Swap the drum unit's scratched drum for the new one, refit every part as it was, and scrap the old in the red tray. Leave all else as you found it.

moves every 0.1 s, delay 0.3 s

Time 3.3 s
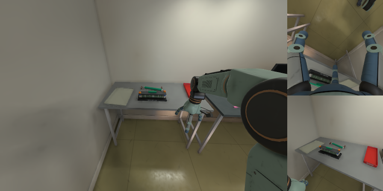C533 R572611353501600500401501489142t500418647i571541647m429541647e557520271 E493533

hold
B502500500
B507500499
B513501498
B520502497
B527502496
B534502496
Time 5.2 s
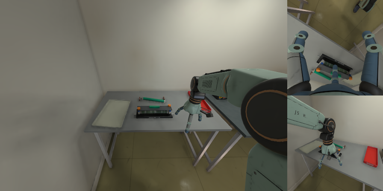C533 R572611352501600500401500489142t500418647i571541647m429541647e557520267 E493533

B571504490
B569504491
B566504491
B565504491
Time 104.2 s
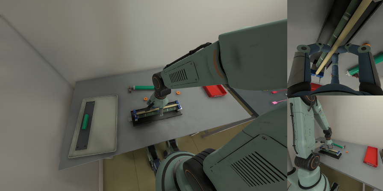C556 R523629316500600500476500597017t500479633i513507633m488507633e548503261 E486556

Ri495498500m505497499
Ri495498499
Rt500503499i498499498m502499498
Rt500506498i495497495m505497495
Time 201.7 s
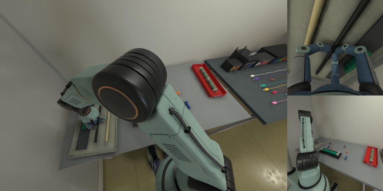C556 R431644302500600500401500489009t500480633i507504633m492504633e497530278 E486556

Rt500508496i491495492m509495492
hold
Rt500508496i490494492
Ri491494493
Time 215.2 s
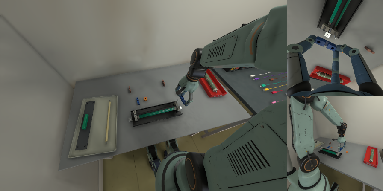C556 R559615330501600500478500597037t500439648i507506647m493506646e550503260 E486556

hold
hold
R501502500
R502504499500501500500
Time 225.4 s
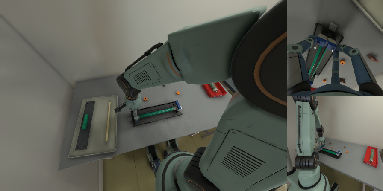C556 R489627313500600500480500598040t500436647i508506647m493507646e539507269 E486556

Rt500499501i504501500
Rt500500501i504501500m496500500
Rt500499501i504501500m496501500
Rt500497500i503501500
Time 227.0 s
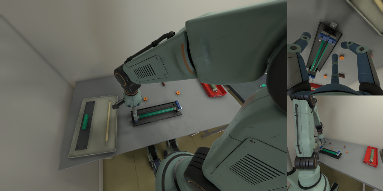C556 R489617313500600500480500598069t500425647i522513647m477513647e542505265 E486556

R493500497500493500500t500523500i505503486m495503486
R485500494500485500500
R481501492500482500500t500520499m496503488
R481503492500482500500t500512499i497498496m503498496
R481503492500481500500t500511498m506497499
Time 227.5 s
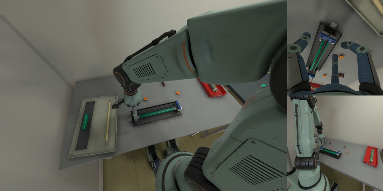C556 R488617313500600500477500597067t500429647i523513644m477513644e542505265 E486556

R480504492500481500500t500512495m505497500
R480505492500481500500t500511492i497498500m503498500
R481505492500481501500t500509491
R481505492500482501500t500514491m501500500
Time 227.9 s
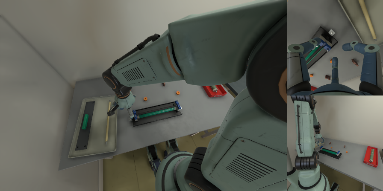C556 R480618309500600500450500587052t500453646i523514633m477513633e538506267 E486556

R481505492500482500500t500512494
R481506492500481500500t500505498i499499499m501500499
R482507492500481500500t500497501i496498498m504498498
R482508492500481500500t500503499i500501500m500499500
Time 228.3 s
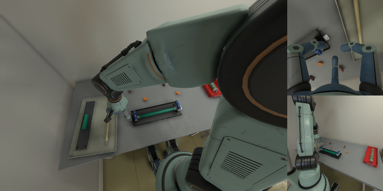C556 R471620306500600500428500569038t500467636i521512633m479512633e533508269 E486556

R482508492500481501500i501501501m499500501
R482509493500482501500i502501501m498501501
R483510493500482500500
R484511493500482500500
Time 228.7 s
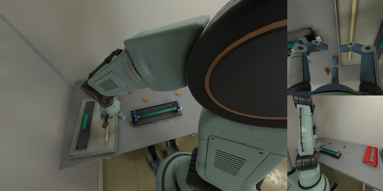C556 R463623302501600500411500546032t500471634i518511632m482511632e527510271 E486556

R484512493500481500500
R486515494500481500500
R489517496500482501500
R493518497500485501500
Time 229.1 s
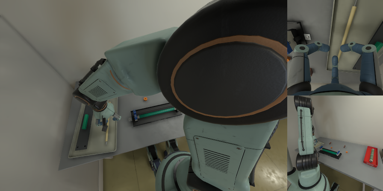C556 R455627299500600500402500519031t500476632i520512633m480512633e520513272 E486556

R497517499500490500500
R499511500500495500500
R500504500
hold
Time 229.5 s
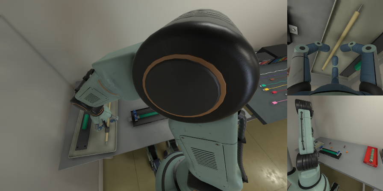C556 R450635297500600500400500492031t500477632i520512633m480512633e514517274 E486556

hold
R494503509
R489506516
R490509516
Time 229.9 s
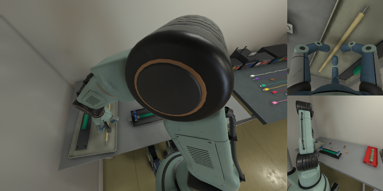C556 R450638297500600500401500488031t500477632i520512633m480512633e512518275 E486556

R493510511500501500500
R496509505
R498509502
R499506501
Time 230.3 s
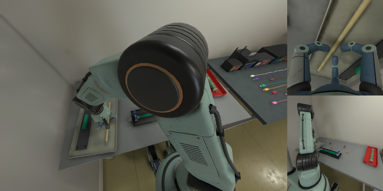C556 R447640302500600500401500488031t500477632i520512633m480512633e509521277 E486556

hold
hold
hold
Rt500505500i496497500m504498500
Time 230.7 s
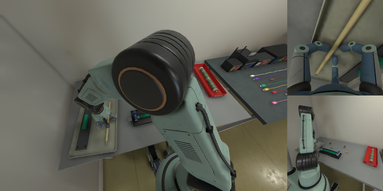C556 R446644304500600500401500489031t500477632i520512633m480512633e507523279 E486556

hold
Ri496498500m504498500
Rt500503500i495498500m504497500
Rt500503500i495498500m504497500
Rt500503500i496497500m504497500
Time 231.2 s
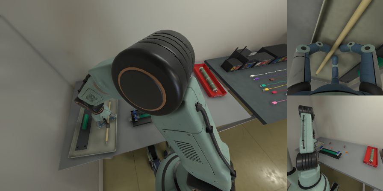C556 R446644304500600500401500489025t500480632i518510633m482510633e507523279 E486556

Rt500498500i496497500m505498500
Ri496497500m505498500
Ri495497500m505497500
Ri495497500m505497500
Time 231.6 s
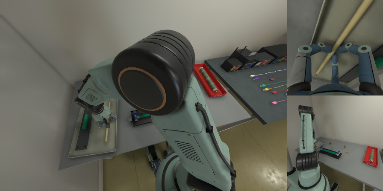C556 R446644304500600500401500489016t500483633i513508633m486508633e507523279 E486556

Ri495497499m505497499
Ri495497499m505497499
Rt500503499i497499498m502498498
Rt500506497i495497495m505497495
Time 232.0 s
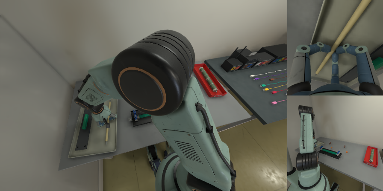C556 R446644304500600500401500489010t500480633i509505633m491505633e507523279 E486556

Rt500508496i491495492m508495492
Rt500508496
Rt500508496m509494493
hold
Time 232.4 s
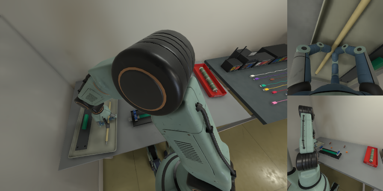C556 R446644304500600500401500489007t500481632i507504633m493504633e507523279 E486556

hold
R500494500
R501487500500501500500
R505477500500506500500
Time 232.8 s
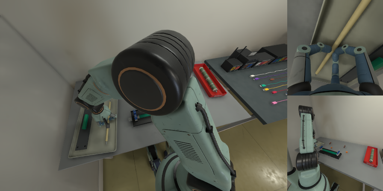C556 R446644304500600500401500489006t500482632i506504633m494505632e507523279 E486556

R510471501500511500500
R518470503500515500500
R525473505500517500500
R530477505499518500500
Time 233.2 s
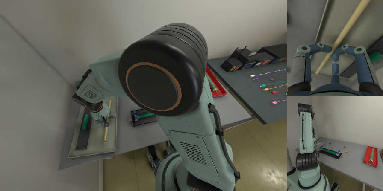C556 R447636304500600500400500495006t500482632i506504633m494505632e510521277 E486556

R533480505499518499500
R535483506500518499500
R535484506500518499500
R535486506500517500500
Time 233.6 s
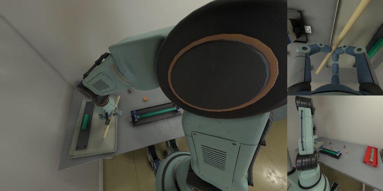C556 R459625306499600500402499521006t500482632i506504633m494505632e521513274 E486556

R536487506500518500500
R537489506500518499500
R537490506500517499500
R537491506500517499500
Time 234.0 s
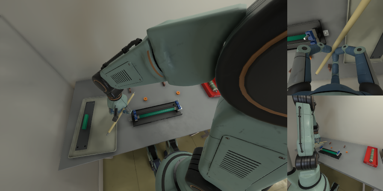C556 R474619308499600500411499546006t500482632i506504633m494505632e534508269 E486556

R537492506500518499500
R537494506500518499500
R538496506500518499500
R538498507500517500500
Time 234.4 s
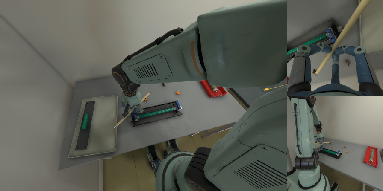C556 R491614311500600500427500568006t500482632i506504633m494505632e545504263 E486556

R537500507500517500500
R537504506500518499500
R535509506500518499500
R529517505500517499500
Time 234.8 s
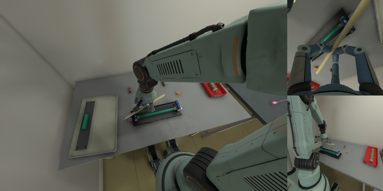C556 R507613313499600500448499585006t500482632i506504633m494505632e551502256 E486556

R521524504500515499500
R511527502500509499500
R503524500
R500514500
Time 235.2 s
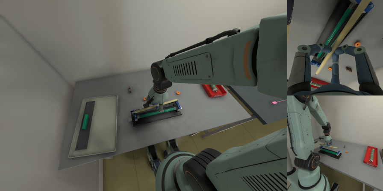C556 R521618315499600500472500596006t500482632i506504633m494505632e552502253 E486556

hold
R500500500
hold
hold
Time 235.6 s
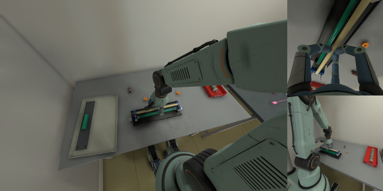C556 R523627316500600500477500597006t500482632i506504633m494505632e549503259 E486556

R500501500
R500502501500501500500
R500504501
R500505500
R500506500
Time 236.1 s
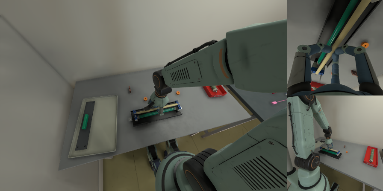C556 R523627316500600500477500597006t500482632i506504633m494505632e549503259 E486556

R500506500
hold
hold
hold
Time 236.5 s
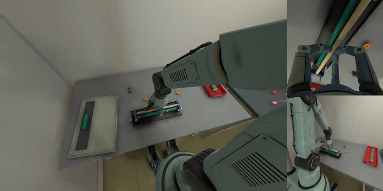C556 R523629316500600500478500597006t500482632i506504633m494505632e548503261 E486556

R500500500t500506497i493495494m506495494
R500499500t500502499i502500497m498500498
Rt500496500i511505499m488505500
Rt500494501i514507500m485507501
Rt500494501i514507501m485507501
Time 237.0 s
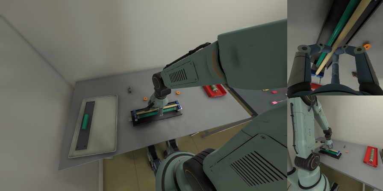C556 R523630316500600500478500597006t500482632i506504633m495505632e548504261 E486556

Rt500497501i507504502m493504501
Ri503502501
hold
R500498500t500497500i503502500m497502500
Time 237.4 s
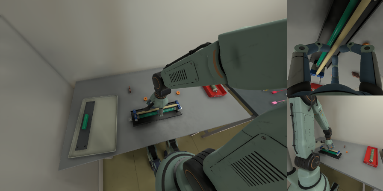C556 R523629316500600500478500597030t500476633i519511632m480511632e548504261 E486556

R500490499500499500500
R498481498500498500500
R488477497500493500500
R475479496500488500500
R462484494500485500500
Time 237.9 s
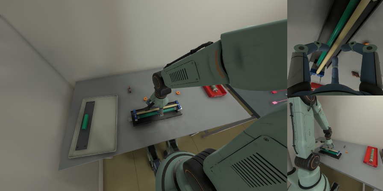C556 R523628316500600500477500597036t500474633i523513633m477513633e549503260 E486556

R452489493500483500500
R449494493500482501500
R448497492499481501500
R449500492499481501500
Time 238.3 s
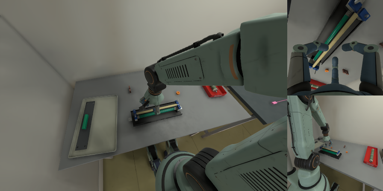C556 R513619314500600500462500592039t500473633i524514633m476514633e551502256 E486556

R449502492500481501500
R448503493500482501500
R448503492500482501500
R448504492499481501500
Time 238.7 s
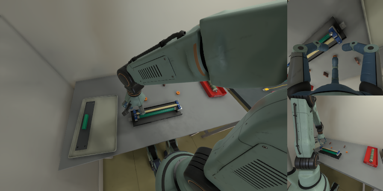C556 R490617311501600500438500578039t500473633i524514633m476514633e544504264 E486556

R448506492499481501500
R448507492500481501500
R449507492500482501500
R449508492500481501500
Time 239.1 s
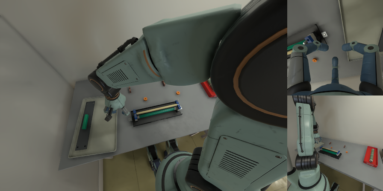C556 R468618308500600500418500558039t500473633i524514633m476514633e531509270 E486556

R449510493500481501500
R450512493500482501500
R451513493500482501500
R452515493500482501500
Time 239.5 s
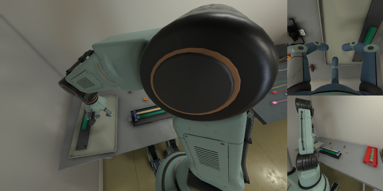C556 R445621304501600500405501532039t500473633i524514633m476514633e515517274 E486556

R454518493500482501500
R467520495501486501500
R480519497501490501500
R491511498500494501500
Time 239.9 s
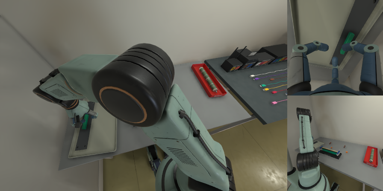C556 R423627301501600499400501505039t500473633i524514633m476514633e497529276 E486556

R497503500
hold
hold
R501510500
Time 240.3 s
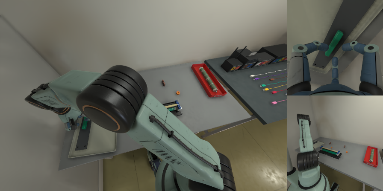C556 R412634300500600500401500488039t500473633i524514633m476514633e489537276 E486556

R501519501
R500518501
R499513500
hold
